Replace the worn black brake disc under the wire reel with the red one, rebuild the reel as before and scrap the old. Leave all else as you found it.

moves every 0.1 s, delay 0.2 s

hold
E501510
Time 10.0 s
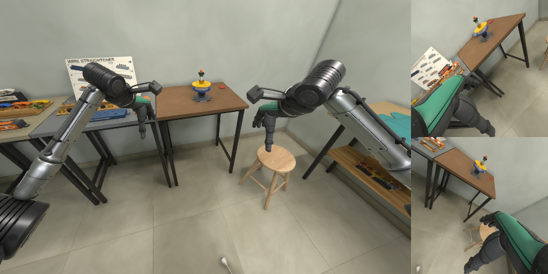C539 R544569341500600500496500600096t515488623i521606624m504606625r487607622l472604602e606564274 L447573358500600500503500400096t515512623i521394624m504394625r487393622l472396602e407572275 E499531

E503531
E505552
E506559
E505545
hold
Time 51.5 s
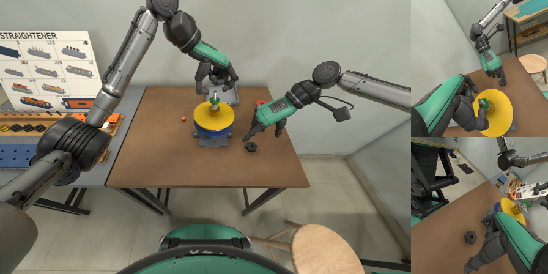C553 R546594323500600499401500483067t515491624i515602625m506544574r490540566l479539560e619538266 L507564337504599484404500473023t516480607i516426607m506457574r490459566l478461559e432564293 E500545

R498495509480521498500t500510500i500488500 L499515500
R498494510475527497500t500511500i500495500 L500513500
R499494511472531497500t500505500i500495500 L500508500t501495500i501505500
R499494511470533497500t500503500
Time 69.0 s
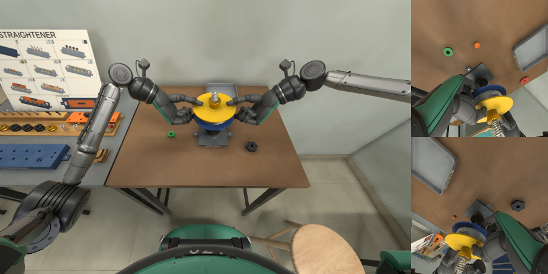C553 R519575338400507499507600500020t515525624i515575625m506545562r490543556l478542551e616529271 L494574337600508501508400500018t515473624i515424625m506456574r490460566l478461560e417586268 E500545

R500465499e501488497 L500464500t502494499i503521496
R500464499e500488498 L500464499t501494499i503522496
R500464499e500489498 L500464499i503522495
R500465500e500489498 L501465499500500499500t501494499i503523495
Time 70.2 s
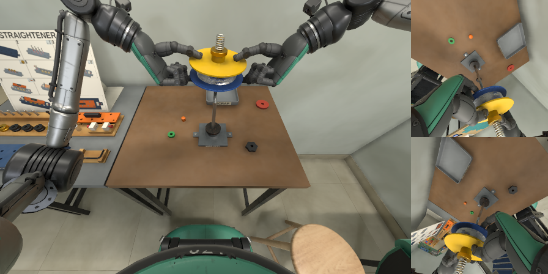C553 R519544338400507499507600500020t515525624i515575625m506545562r490543556l478542551e616519269 L494544337600508501508400500020t515478624i515429625m506456574r490460566l478461560e416571282 E500545

L500497498t501490498
R500499494 L500497494
R500498488 L500497488t501489498
R499498477t501505499 L500498477
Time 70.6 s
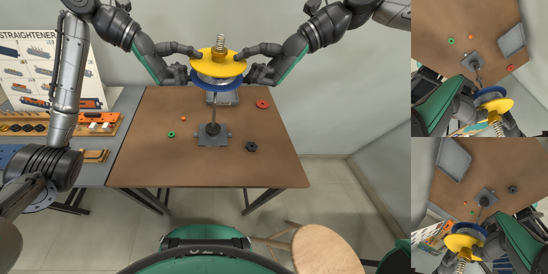C553 R519544338400507499507600500020t515525624i515575625m506545562r490543556l478542551e616519269 L494544337600508501508400500020t515478624i515430625m506456574r490460566l478461560e416571282 E500545

R500499468 L500499468
R500504461 L500504461t501489498
R500509459 L500509459i503521494
R500517463 L500517463t501488498
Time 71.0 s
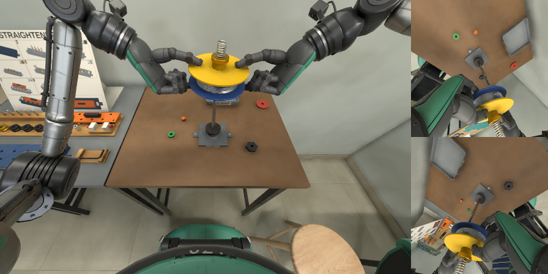C553 R519545327400507499507600500020t515525624i515575625m506545562r490543556l478542551e621521262 L494545326600508502508400500020t515478625i515430625m506456574r490460566l478461560e413575277 E500545

R500523468 L500523469
R499531475 L500531475
R499537478 L500537478
R500542479 L500543479
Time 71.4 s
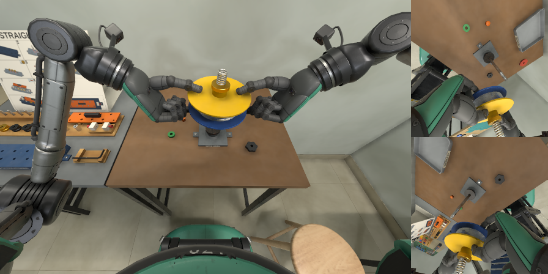C553 R519555314400507499507600500020t515525624i515575625m506545562r490543556l478542551e625526253 L494554313600508502508400500020t515478625i515430625m506456574r490460566l478461560e408583265 E500545

R500546479 L500546479t501487497
R500549482e502507494 L500549482e494514456
R500549487 L500550487e497511459
R500547493 L500548493
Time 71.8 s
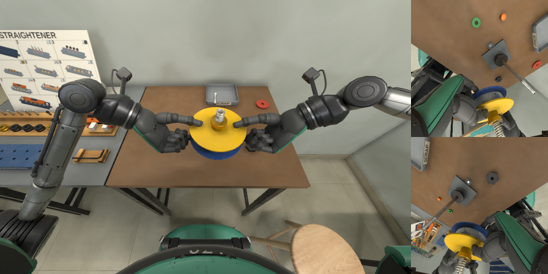C553 R520574306400506499506600500020t515525624i515575625m506545562r490543556l478542551e627531248 L494573305600507501507400500020t515478624i515429625m506456574r490460566l478461560e405589247 E500545

R500543497 L500543497
R500534499i501485497 L500533499t501487497
R500523499 L500524499i503522494
R500516499 L500516499t501486497
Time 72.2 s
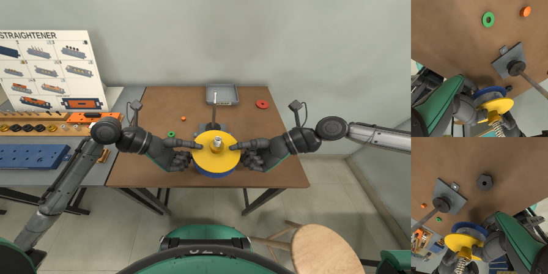C553 R520591304400506498506600500020t515525624i515575625m506545562r490543556l478542551e626533251 L494591303600507501507400500019t515478624i515429625m506456574r490460566l478461560e404592236 E500545

R500512499 L499512499
R500509499 L499509499
R500507500t500503499i501489498 L500507499t501489498i503519495
Rt500501500i500496500 L500503500t501496499i503513497
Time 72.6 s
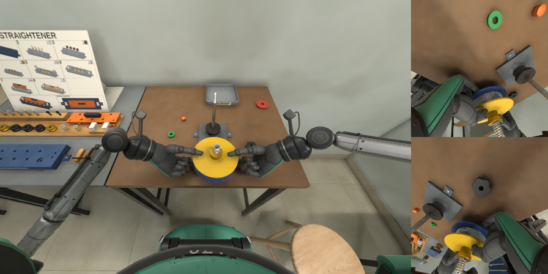C553 R520598304400507499507600500020t515525624i514575625m506545562r490543556l478542551e625535254 L494597303600507501507400500019t515477624i515429625m506456574r490460566l478461560e405592233 E500545

Rt501500500i500501500 L500501499t501500499i502508497
R500500499t501500500i500503500 Lt500501499i501506498
Rt500499500i500503500 Lt500501499i501504498
Rt500498500i500503500 Lt499502499i500502499
